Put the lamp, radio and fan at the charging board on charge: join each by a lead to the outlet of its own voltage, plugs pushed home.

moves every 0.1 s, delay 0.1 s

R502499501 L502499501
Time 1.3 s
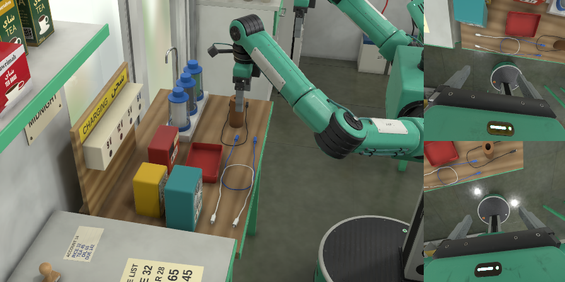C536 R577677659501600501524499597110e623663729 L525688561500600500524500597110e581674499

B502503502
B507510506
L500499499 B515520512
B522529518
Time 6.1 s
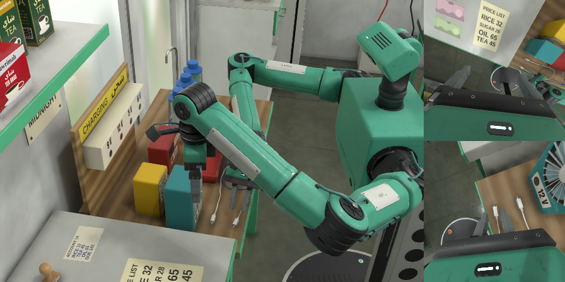C536 R522775533482587453407500537030e530710651 L493689468500600500498500600110e563674423

R501502501500500500500
R501499501
hold
R501500501
R500504500
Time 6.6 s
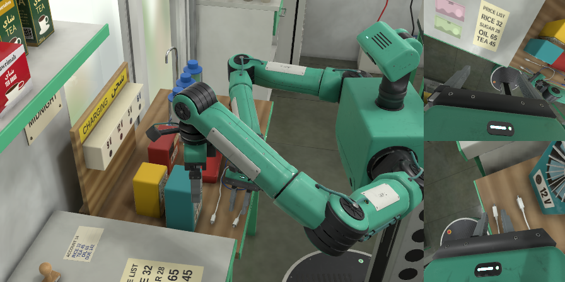C536 R522776533482587453407500537030e530712651 L493689468500600500498500600110e563674423

R499510498
R499515496500500501500
R499518496
R499516498
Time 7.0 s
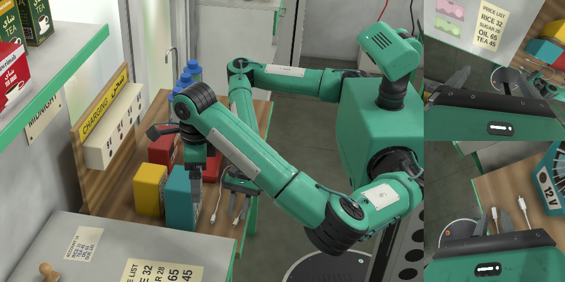C536 R521782532481586453407500537030e529715649 L493689468500600500498500600110e563674423

R499513499500500500500
R500508500
R501504501
R501504501
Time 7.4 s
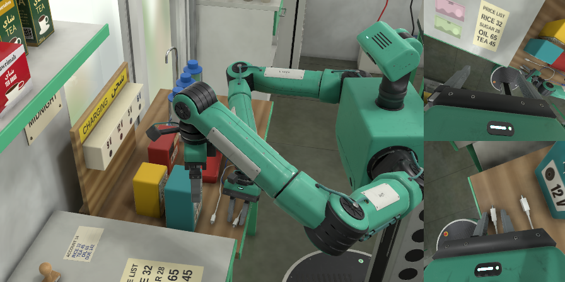C536 R521786531481586453407500537030e529718648 L493688468500600500498500600110e563674423

hold
hold
R501502501501500500470
R501500501
hold
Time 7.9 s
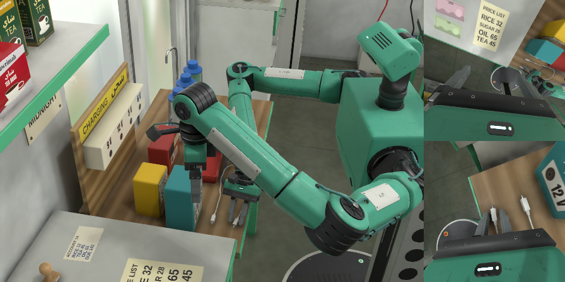C536 R521786531482587454407500537012e529718648 L493689468500600500498500600110e563675423

hold
hold
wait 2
R500491501500501500500 L500503507500500500460e499496503
R500483501500503500500 L499508515500500500460e500492505
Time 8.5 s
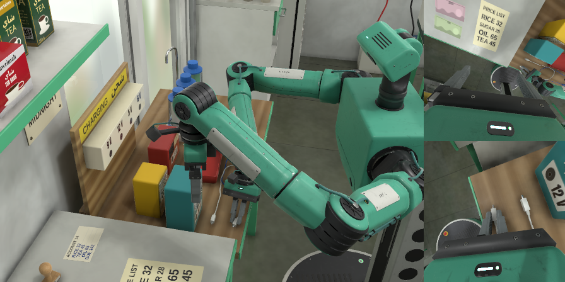C536 R521786531481587454407500537012e529718648 L493688468500600500498500600110e563674423

R499481500500508500500e498488496 L498514524500499500460e498489509
R497485499500513500500 L497519530500499500460e493492511
R495492498500517500500 L495524536500498500460e486499514
R494498497500518500500 L493527539500498500476e482504516
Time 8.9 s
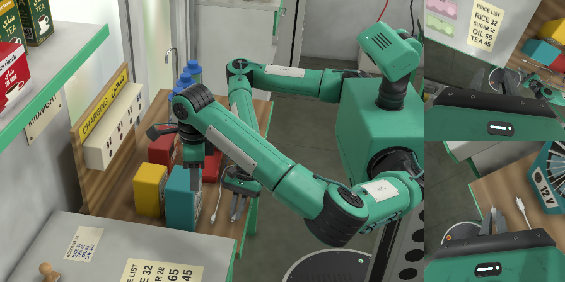C536 R520779531476587456412500547012e528714647 L491695477500600500497500600035e562671426

R493500497500519500500 L493528541e479506519
R493498497500520500500 L493527543500499500500e479506520
R494498497500520500500 L494527542500498500500e479506522
R495497497500519500500 L494527541e479507523
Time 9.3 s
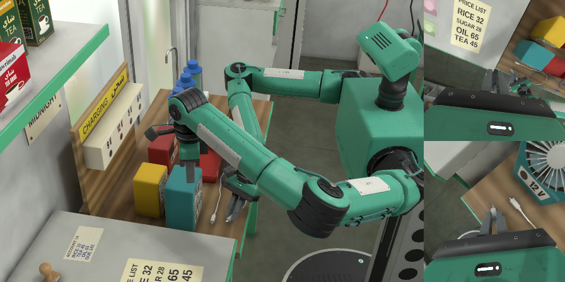C536 R516779530465587465429500570011e527715640 L488707494500600500495500600011e555672433

R494497497500519501500 L494528541501498500500e479508524
R493497497500519501500 L493528542501498500500
R493497497500519500500 L493527542500498501500
R493496497500519500500 L493525542500498501500
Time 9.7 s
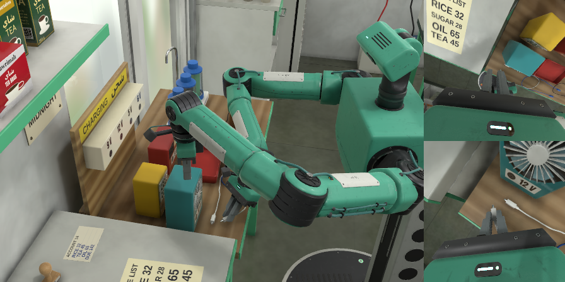C536 R513778528456587476452499587011e525716632 L485719512501600500492500600011e546675443

R494496496500520500500 L493525543500498501500
R494496496500520500500 L493526540
R494496496500519500500 L495529530500499500500
R494496496500519500500 L498530518
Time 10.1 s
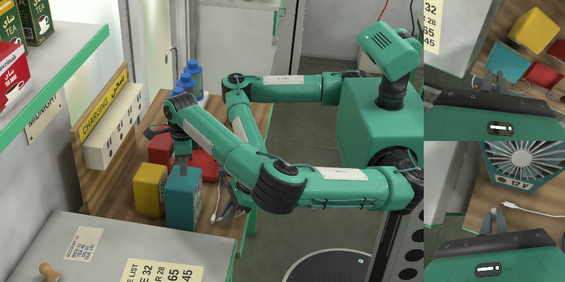C536 R510777526451587492482500598011e524717621 L481732531500600500489500599011e536681458

R494495495500520500500 L500525509
R495495495500519501500 L501517503
R494498496500516501500 L501508501
R492502498500514500500
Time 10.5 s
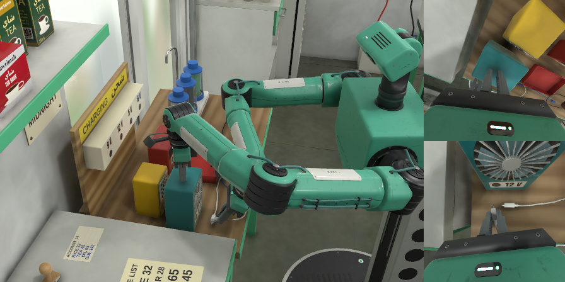C536 R507775524450587504508500600012e524717614 L480741534501600500489500599011e535684460

R490505500499510500500
R490508501499506500500
R494506502
R499501501
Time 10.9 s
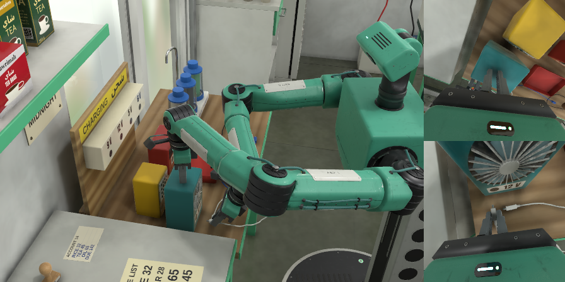C536 R503778524452587512524500597012e524719610 L480742534500600500489500599011e535685459

hold
hold
hold
hold
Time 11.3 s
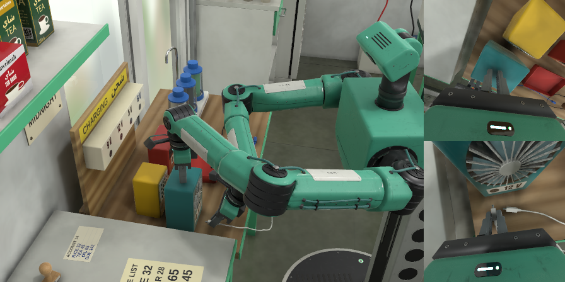C536 R503778524451587512523500597012e524719610 L480742534500600500489500599011e535685459

R501498501 L501498501
R502498501 L502498501
hold
hold
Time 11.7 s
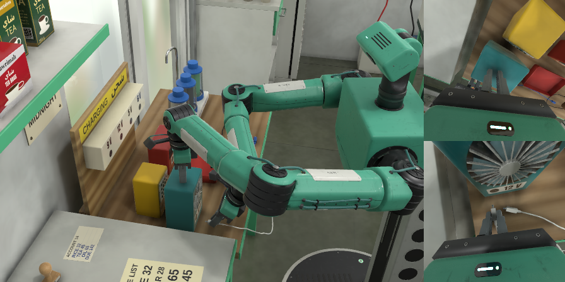C536 R503778524451587511523500597012e524719610 L480742534501600500489500599011e535685459

hold
hold
hold
hold
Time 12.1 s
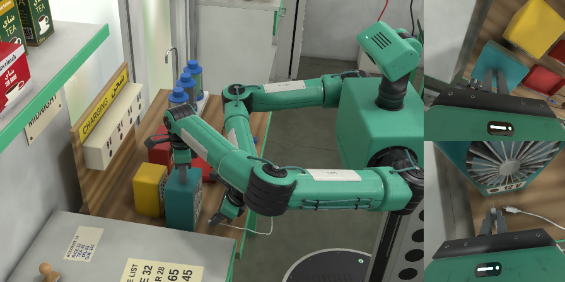C536 R503778524451587512523500597012e524719610 L480742534500600500489500599011e535685459

L501500501
L501503501
L501505500
L501506500
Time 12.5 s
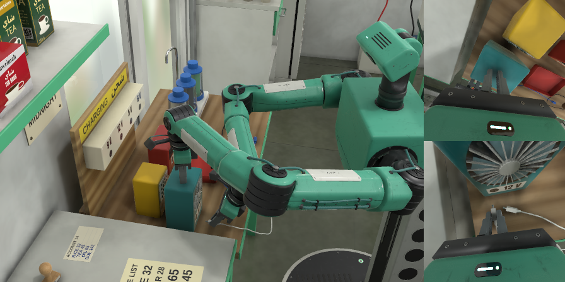C536 R503778524451587511523500597012e524719610 L480743534500600500489500599011e535685459

L501509500
L501511500
L501513500
hold
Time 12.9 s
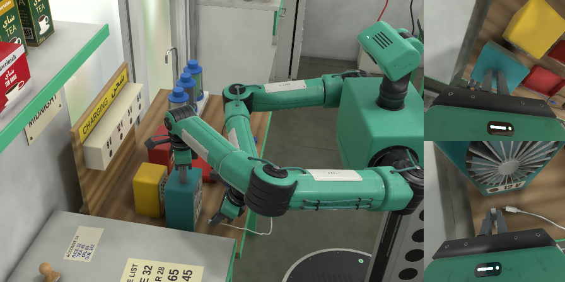C536 R503778524451587511523500597012e524719610 L480743534500600500489500599011e535685459

L501514500
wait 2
R497499502
R490498506 L501515500
R484498509500500501500
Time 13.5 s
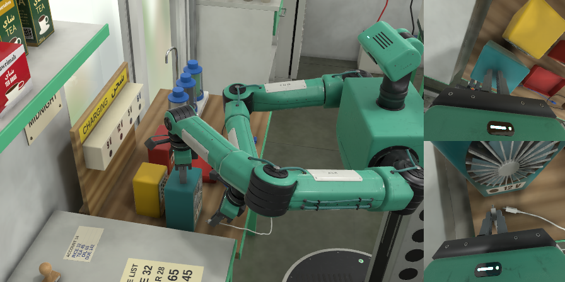C536 R502778524451587511523500597012e524719610 L480743534500600500489500599011e534686459

R483498510
R487499508
R491499504
R493499502
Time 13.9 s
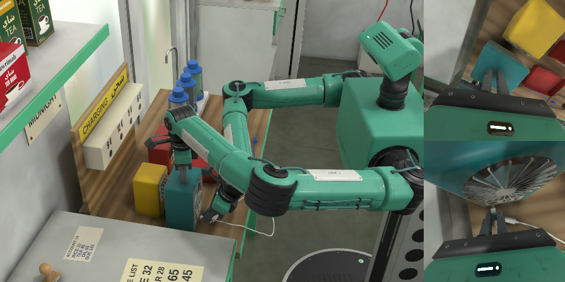C536 R496777528451586512523500597012e524718614 L480743534500600500489500599011e534686459

R493499502
R492500502
R493500502
R493500502
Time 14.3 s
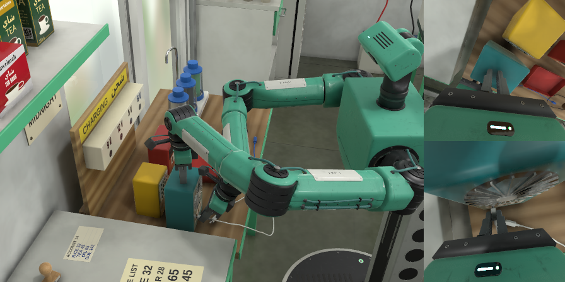C536 R494777528451587512523500597012e524718614 L480743534500600500489500599011e534686459

R492500502
R491500503
R493500502
R493500502
